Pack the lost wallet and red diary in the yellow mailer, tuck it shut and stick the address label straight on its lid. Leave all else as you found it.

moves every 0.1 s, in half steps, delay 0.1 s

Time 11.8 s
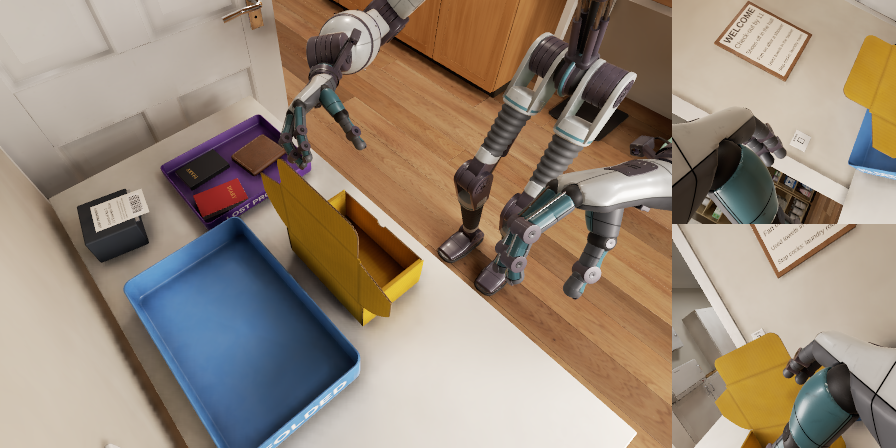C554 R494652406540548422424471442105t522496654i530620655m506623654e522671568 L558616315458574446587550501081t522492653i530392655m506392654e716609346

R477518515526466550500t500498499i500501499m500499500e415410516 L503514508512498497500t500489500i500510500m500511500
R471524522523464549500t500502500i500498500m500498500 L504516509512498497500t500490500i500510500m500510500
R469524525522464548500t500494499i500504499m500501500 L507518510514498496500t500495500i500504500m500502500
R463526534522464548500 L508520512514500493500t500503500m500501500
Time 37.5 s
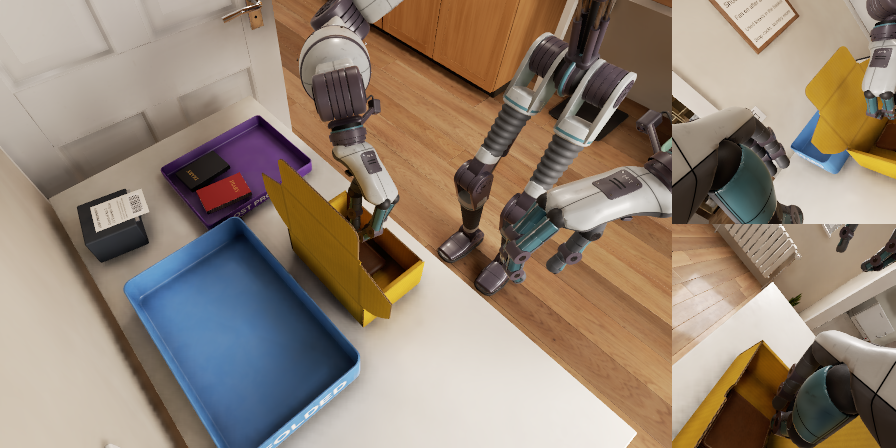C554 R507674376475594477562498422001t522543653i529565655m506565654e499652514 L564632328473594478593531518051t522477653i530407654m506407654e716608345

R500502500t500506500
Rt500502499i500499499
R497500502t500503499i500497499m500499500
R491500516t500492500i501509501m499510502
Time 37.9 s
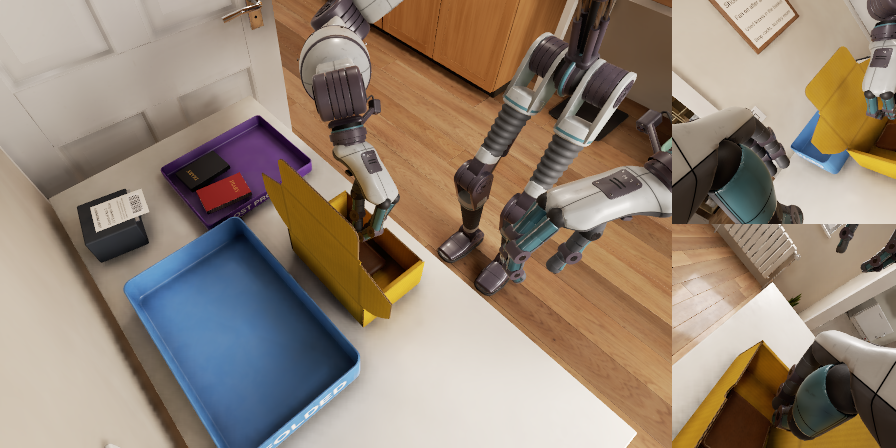C554 R507674376475594477562497422000t522548653i529565655m506565654e499652515 L564632328473594478593531518051t522477653i530407654m506407654e716608345

R483500533502502499500t499472502i501526503m499530503
R467502558502504499500t500463501i500541500m500543501
R453500581502506499500t500464499i499532499m500532499
R446502596502508499500i499520498
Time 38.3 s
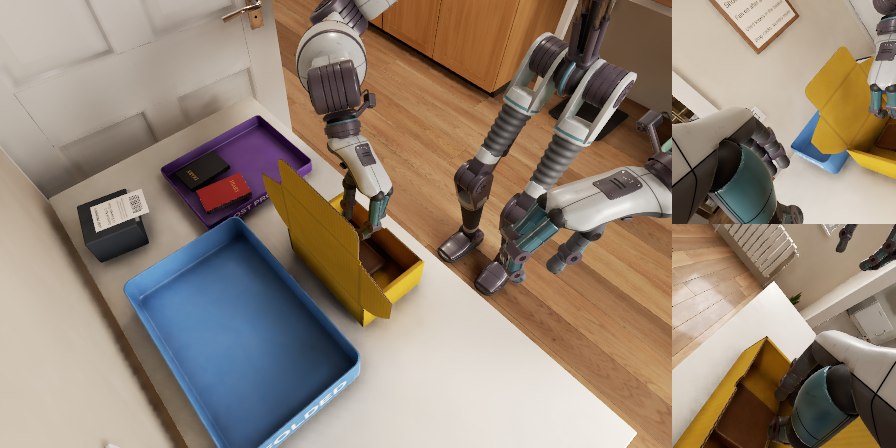C554 R503674382475594478561498421042t521526655i530587657m505591657e498652521 L564632327473594478593531518051t522477653i530407654m506407654e716607345

R444502597502508496500i500511498m500508498
R442504596502506496500
R438504591503506498500t500499500
R425510579503506498500
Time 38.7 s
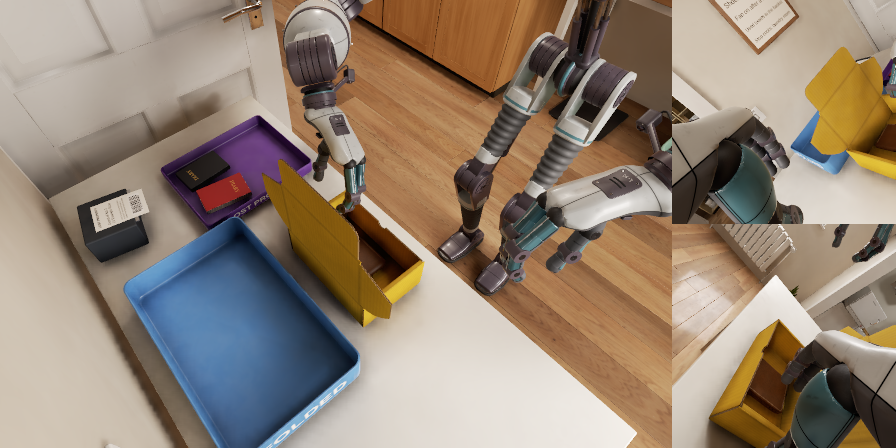C554 R492674403476595480557497418084t521505653i530610655m506610655e496649542 L564632328473594478593531518051t522477653i530407654m506407654e717607345

R412516563503506498500
R402524544
R397528530502504499500
R395530522502504499500
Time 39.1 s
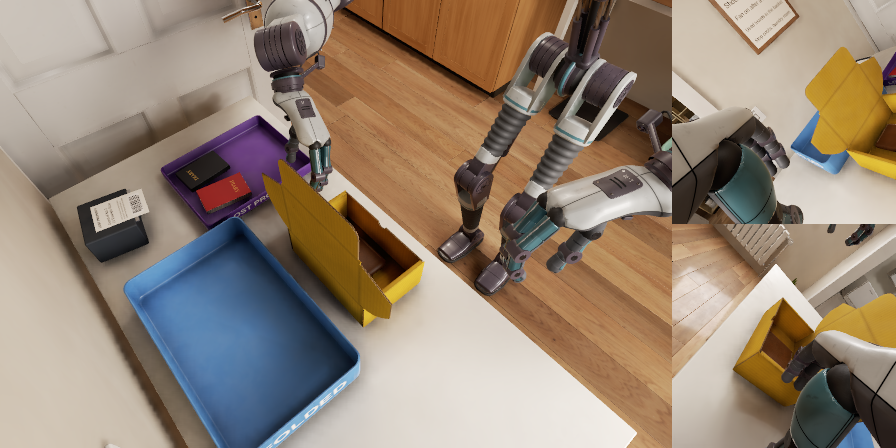C554 R472678418476596482554498416086t521505653i530611654m506611654e496645554 L564632328473594478593531518051t522477653i530407654m506407654e717607345

R392530519502504499500
R394530518502504499500e489488483
R395530519503504501500
R396528521501504502500
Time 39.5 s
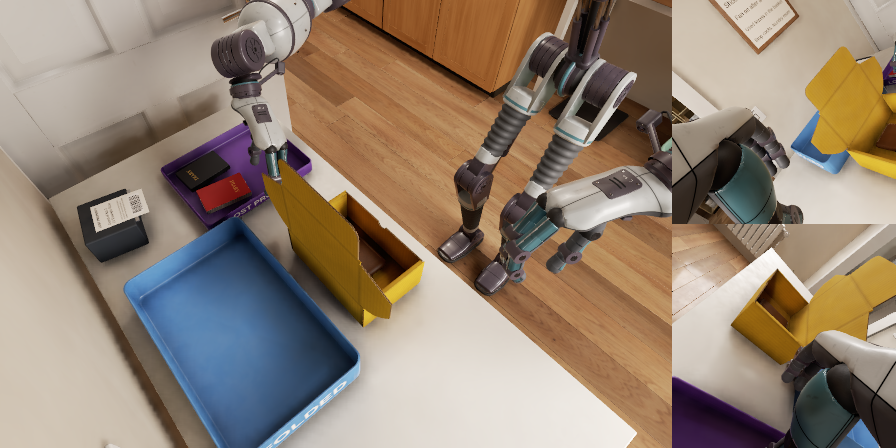C554 R449685423478596484551498414086t521505653i530611654m506611654e494643551 L564632328473594478593531518051t522477653i530407654m506407654e716608345

R404526518501504502500
R426522515
R452512508501502502500
R476506504
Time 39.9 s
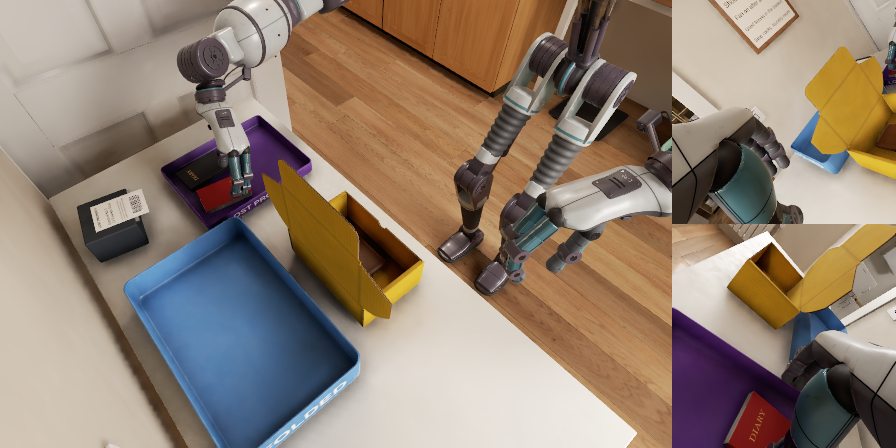C554 R431690427478596485550498413086t521505653i530611654m506611654e492642545 L564632328473594478593531518051t522477653i530407654m506407654e716608345

hold
hold
hold
R500512500500502500500
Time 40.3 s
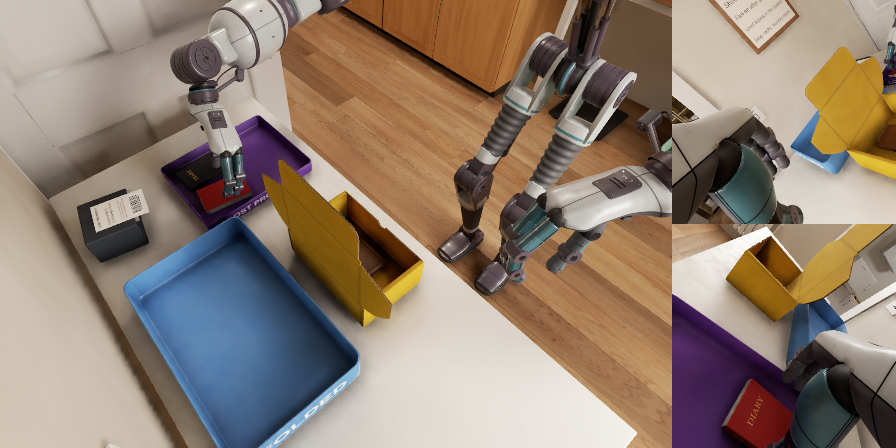C554 R429690427477596485549498413086t521505653i530611654m506611654e492642545 L564632328473594478593531518051t522477653i530407654m506407654e716608345

R500526500499502498500
R502538499
R502542499
R502538499
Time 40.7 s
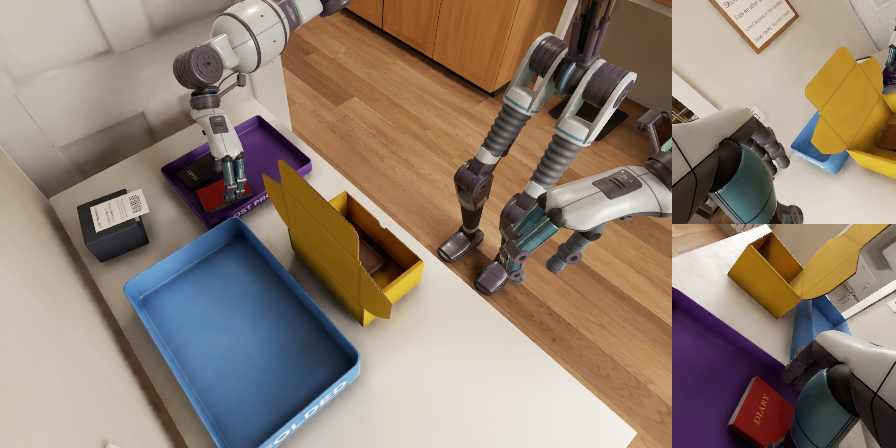C554 R429695427478596485549497413086t521505653i530611654m506611654e493644544 L564632328473594478593531518051t522477653i530407654m506407654e716608345

R498528501498500501500
R498514501
hold
hold
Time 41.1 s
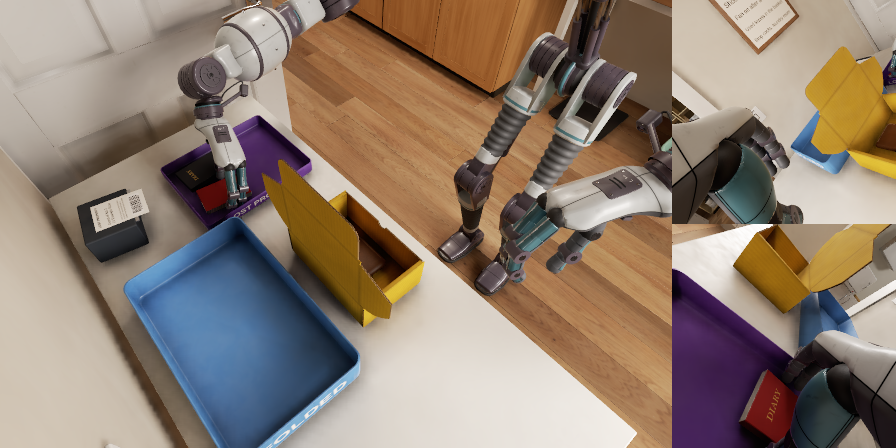C554 R429700427477596484549497413086t521505653i530611654m506611654e494646543 L564631328473594478593531518051t522477653i530407654m506407654e716608345

hold
Rt501503500i500497500m500498500
Rt501506500i500494500m500495500
Ri500494500
Rt501506500i500494500m500495500
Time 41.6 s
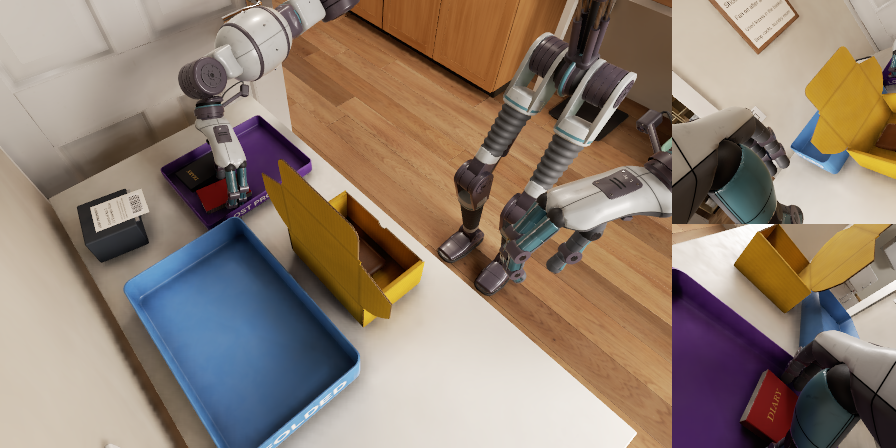C554 R429700427477596485548498413081t521506653i530607654m506608654e494646543 L564632328473594478593531518051t522477653i530407654m506407654e716608345

Rt501506500i500494500m500495500
Rt501506500i500494500m500495500
Rt501506500i500494500m500495500
Rt501501500i500500501m500495500
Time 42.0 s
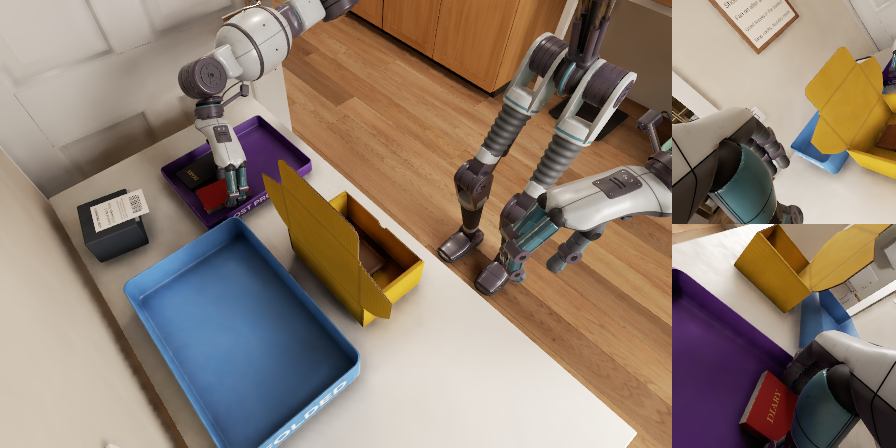C554 R429700427477596484549498413073t521509653i530602654m506603654e494646543 L564632328473594478593531518051t522477653i530407654m506407654e716608345

Rt501505500i500498500m500499500
Rt501514500i500493500m500498500
Rt501522499i500488499m500495499
Rt502524499i500486499m500494499
R502502499t502524498i500485498m500492498
R502488499i500484498
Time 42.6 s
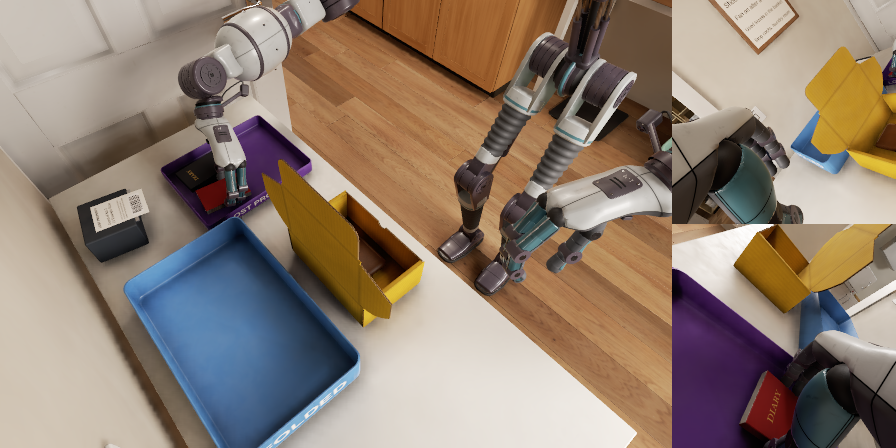C554 R429700427477596484549497413069t520512653i530601655m505601654e494646543 L564632328473594478593531518051t522477653i530407654m506407654e716608345

R500470500
R502438503m501494500
R513416508500498500500e484466523
R536410507500496500500
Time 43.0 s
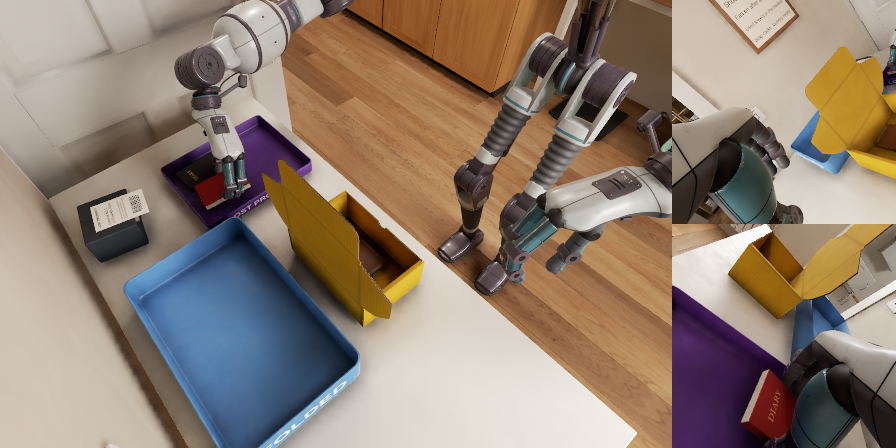C554 R430692427477596484549497413067t520512653i530601655m506598654e493645545 L564632328473594478593531518051t522477653i530407654m506407654e716608345

R561420505500496500500
R587444497498496501500
R599458494498494501500
R607468491498494501500
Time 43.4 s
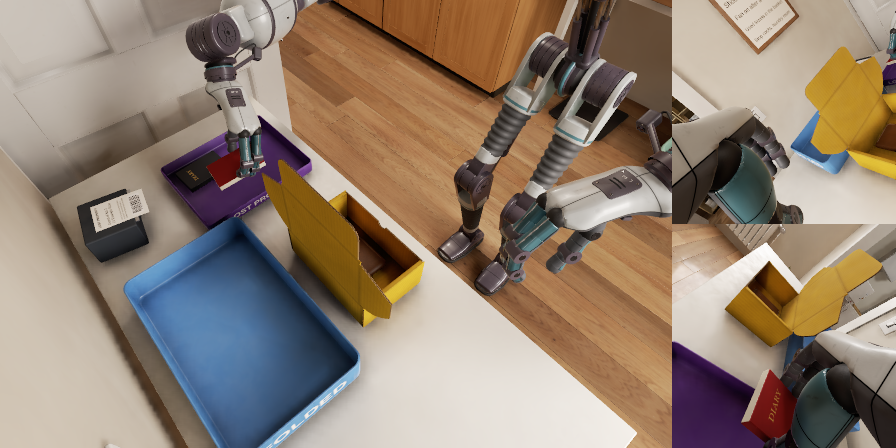C554 R447676427476596483552498414067t520512653i530601655m506598654e493640555 L564632328473594478593531518051t522477653i530407654m506407654e716608345

R606468490498494501500
R606468490499494498500
R605470485499494498500
R602476469498494501500e499504491
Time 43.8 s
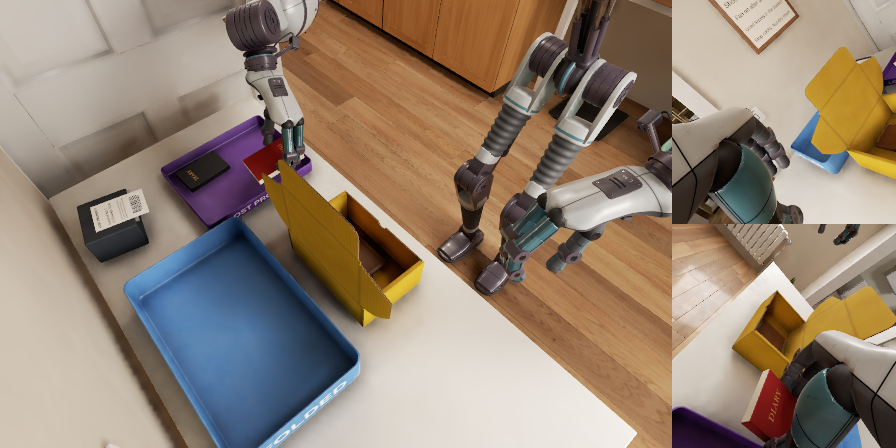C554 R469669424476595481555498416067t520512653i530601655m506598654e494641560 L564632328473594478593531518051t522477653i530407654m506407654e716607345

R593482448498494501500
R579488428500494500500
R568496414500494500500
R562500406498494501500
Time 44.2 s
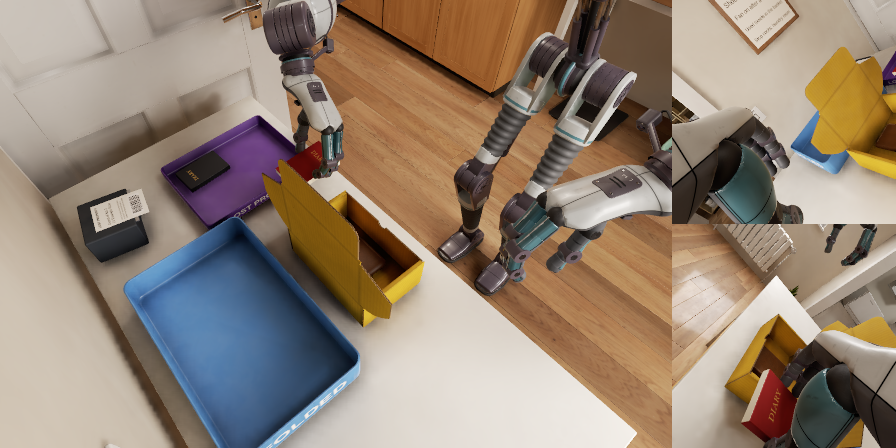C554 R485667413475595480558498419067t521512653i530601655m506598654e494643552 L564631328473594478593531518051t522477653i530407654m506407654e716608345

R560502405498494501500
R558502406
R559506408498496501500t503523498m500496499
R556520410497496502500
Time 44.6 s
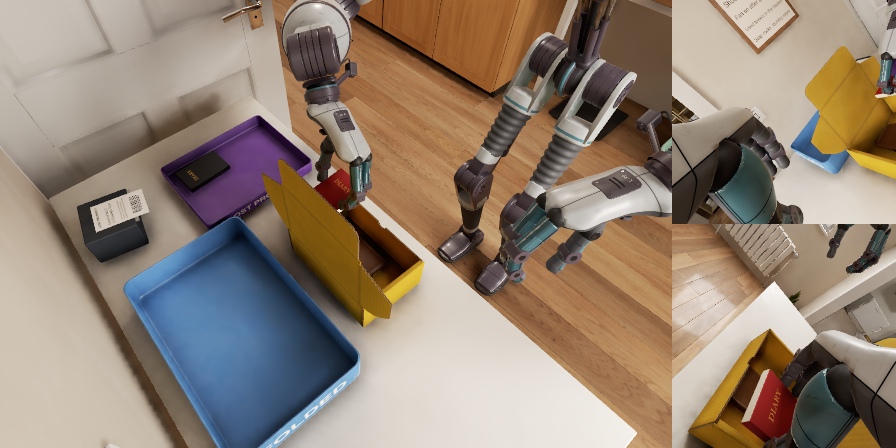C554 R499667390475594479561498421067t521512653i530601655m506598654e495648527 L564632328473594478593531518051t522477653i530407654m506407654e716608345

R550532419
R534532439498498501500
R521524462
R509512484
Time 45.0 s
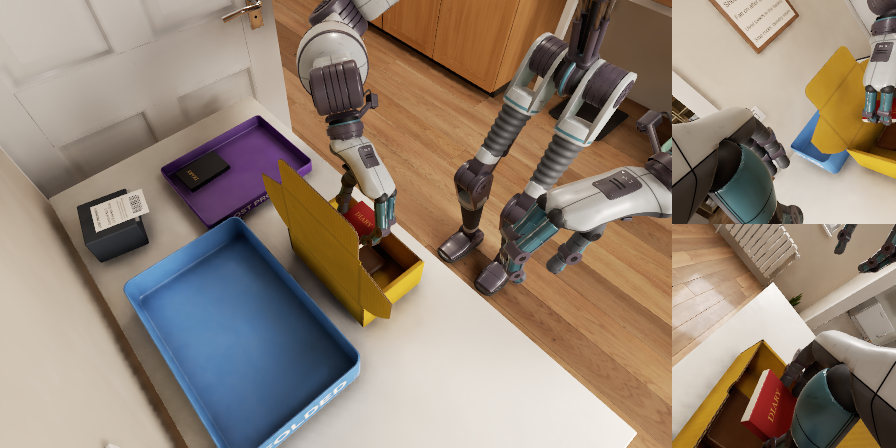C554 R506673376475594478562498422067t521512653i530601655m506598654e498651515 L564632327473594478593531518051t522477653i530407654m506407654e716608345

hold
hold
hold
R496516498
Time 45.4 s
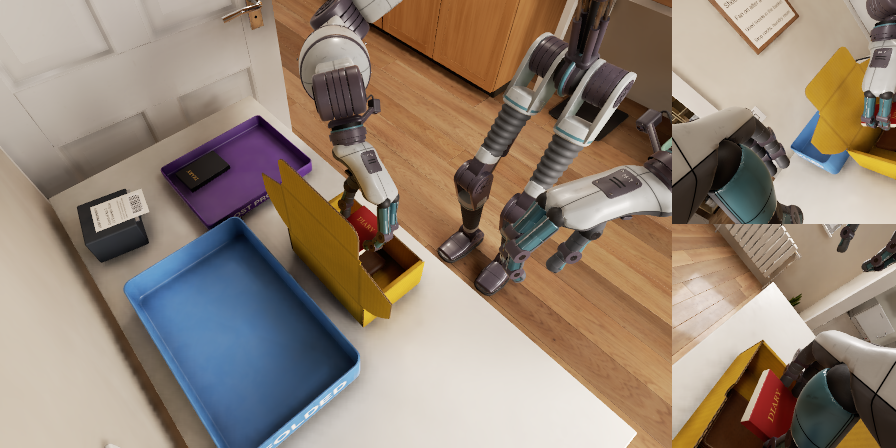C554 R507674376475594477562498422067t521512653i530601655m506598654e499652514 L564632328473594478593531518051t522477653i530407654m506407654e716608345

R495534496
R495558496
R496572498
R498576501
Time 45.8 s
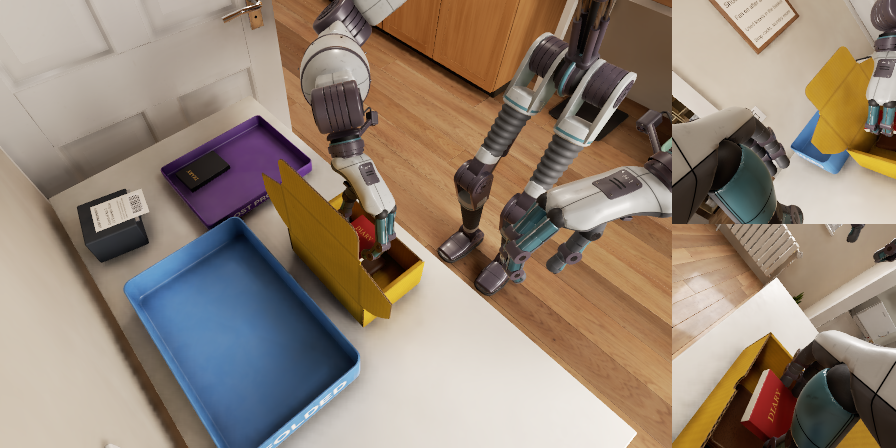C554 R506683375475594477562498422067t521512653i530601655m506598654e500654515 L564632328473594478593531518051t522477653i530407654m506407654e716608345

R500562500
R500546500
R500530500
R501516502
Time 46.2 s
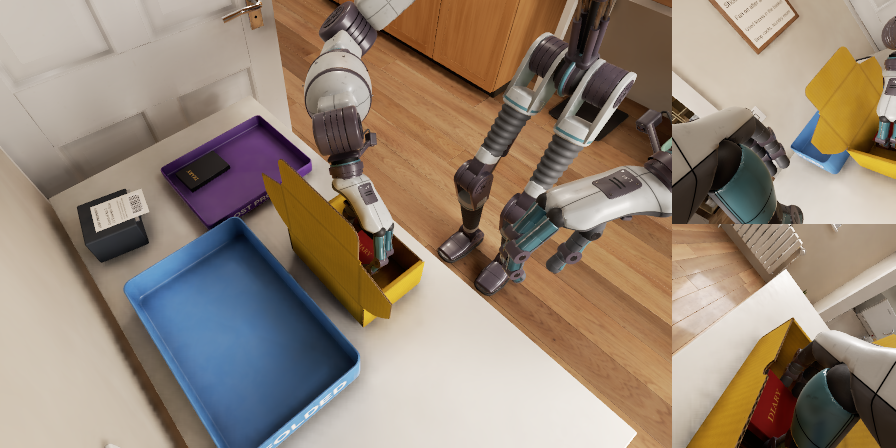C554 R506695375475594477562498422067t521512653i530601655m506598654e504659516 L564632328473594478593531518051t522477653i530407654m506407654e716608345

R501506502
hold
hold
R500500500t501512499i499492499m500498500 L494502499497508499500
Rt500501500i500500501m500499500 L488502501494516499500
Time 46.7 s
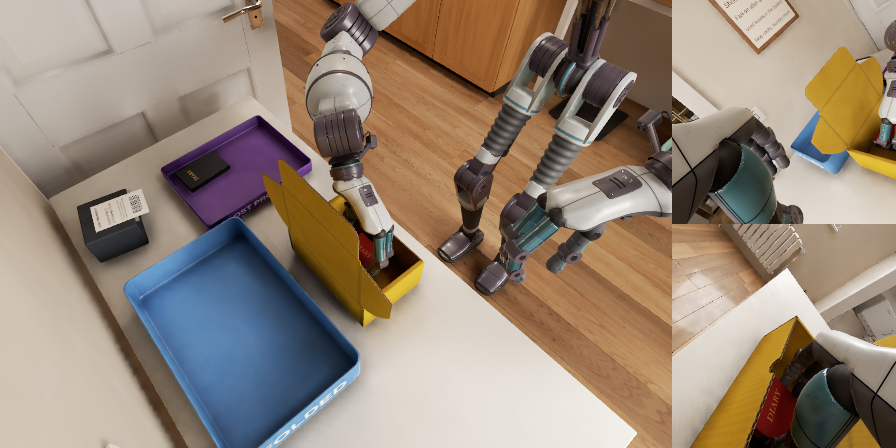C554 R506696375475594477562497422067t522512653i530601655m506598653e505660517 L564632328473594478593531518051t522477653i530407654m506407654e716608345

Rt500499500i500501500m500501500 L478506503491528497500
L471508503488540496500
R497500499t500499500i500500499m500502500 L467510500487546494500
R500496500t500499500i500501500m500502500 L466508499487548494500
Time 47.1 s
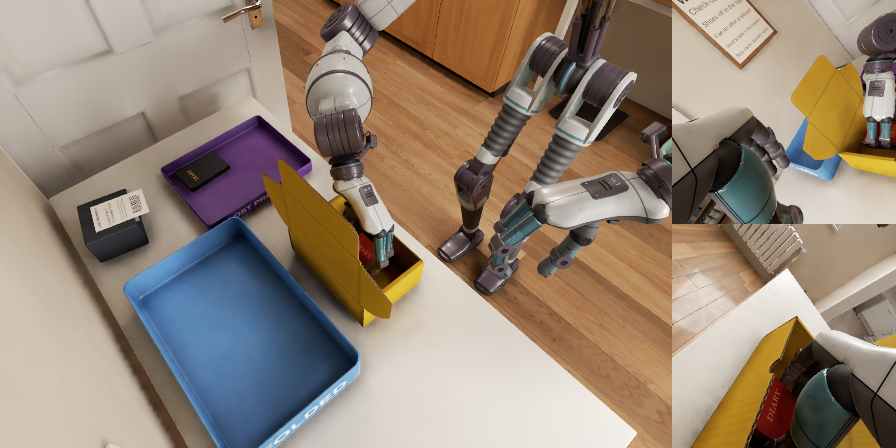C554 R506696375475594477562498422070t522510653i530603655m505598653e504660517 L560633328471593477595530497051t522477653i530407654m506407654e712611344

R500486500t500495500i500505500m500507500 L465508502485548496500
R501468502t500493500i500508500m500511501 L465508502485548496500
R503440505t500496500i500506500 L465510502484548494500
R504418509500498500500t500499500 L465508502484548494500
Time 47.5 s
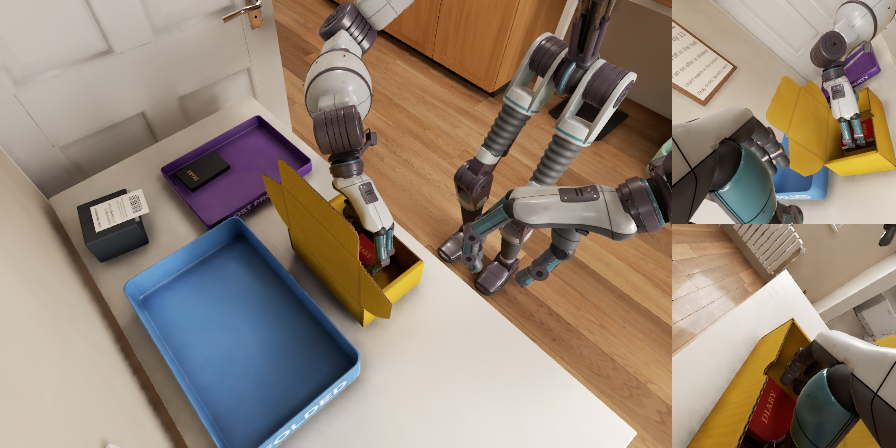C554 R506693375475594477562498422080t522506653i530608655m505605654e504658516 L552635329466592479589524461051t522477653i530407654m506407654e701617341

R495406518501490502500t500502500i499500500 L465508502484548494500
R484408530502482503500e462448511 L465510502486548493500
R471414546502472506500 L465510502486548493500
R460422555503466508500 L464510500484548494500
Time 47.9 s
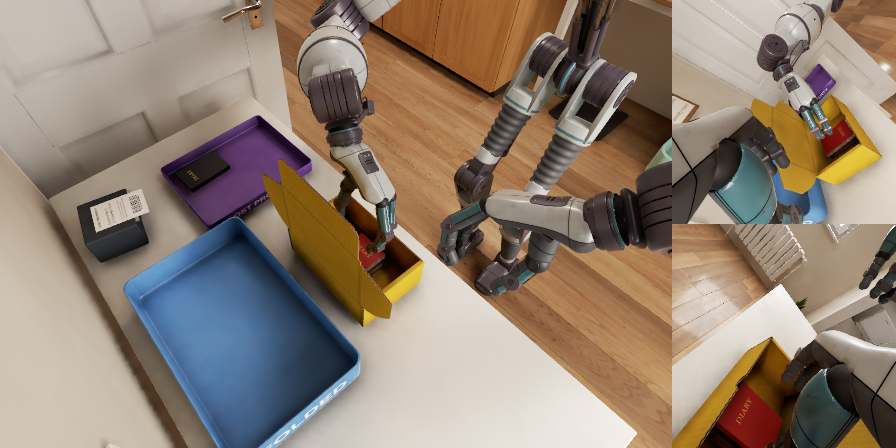C554 R504672380474593475569500428084t521506653i530610655m505610654e495647519 L544637329462591482567513427051t522477653i530407654m506407654e681624338

R455426559503462508500 L463510503484548494500
R454426557503460508500 L465508502484546494500
R446430553503458508500 L464508500484546494500
R437438542506456508500 L464508500486548493500e416486493
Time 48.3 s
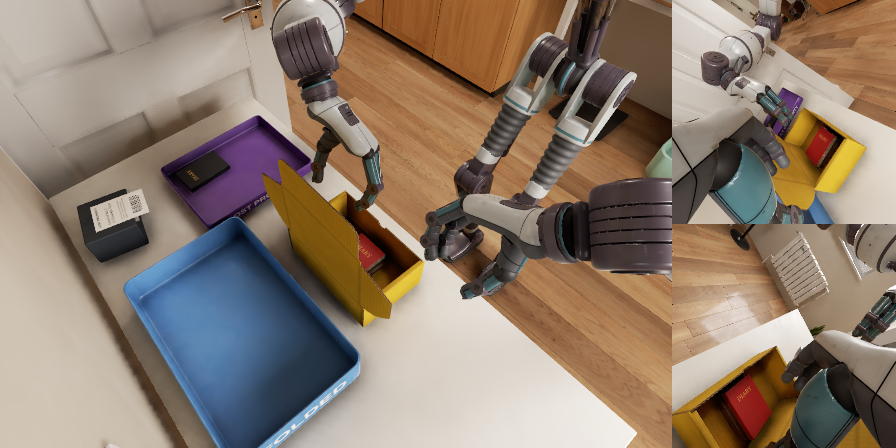C554 R495656392476592469586506450084t521506653i530610655m505610654e489637524 L536639330459590485537501407051t522477653i530407654m506407654e663625337

R423450522505454511500 L464510500486548493500
R416466503505452511500 L464510500483546492500
R414480490505454511500 L464512500483546492500
R414486483504456509500 L461508499484546494500
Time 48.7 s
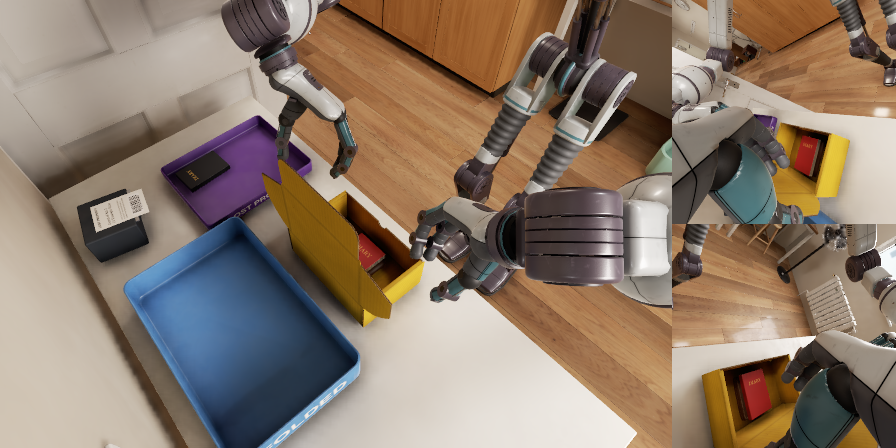C554 R480647396480591464597514482084t521506653i530610655m505610654e485626517 L529641331459590490502490401051t522477653i530407654m506407654e646622337

R432492485503466508500 L451514502487540494500
R456496488503478508500 L441518505489530495500
R479498494 L445518508493516497500
R492498498 L460512505
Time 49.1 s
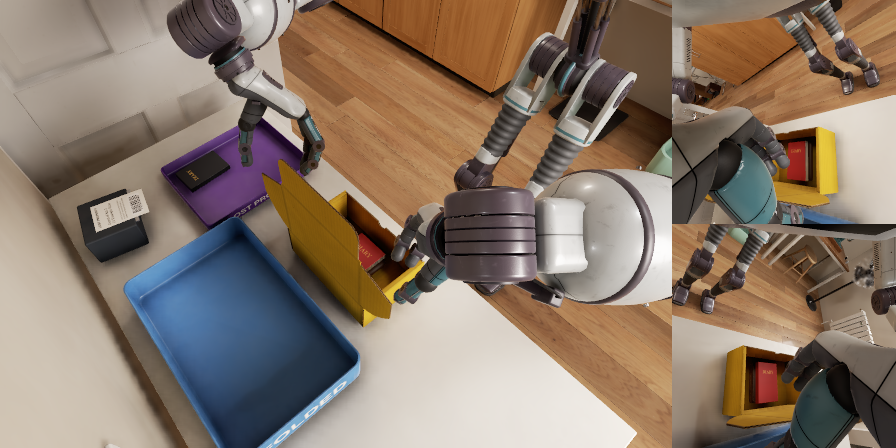C554 R467645394484591462598519504084t521506653i530610655m505610654e484620508 L518644332459591494475482405051t522477653i530407654m506407654e629619340

L479506502497500499500
hold
R502500499500500500500
hold
